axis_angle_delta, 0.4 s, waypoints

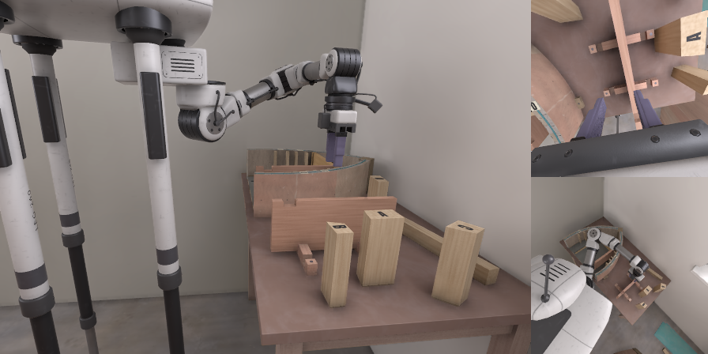R 524 -231 243, -1 1 -100, -26 -97 0, 45. Base. Camera 110 -807 386, 36 89 -27, 93 -37 2

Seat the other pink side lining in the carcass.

position: -0.5 -2.3 -0.9; rotation: -0.96 -0.26 0.05 0.4
base: 0.0 0.0 0.0
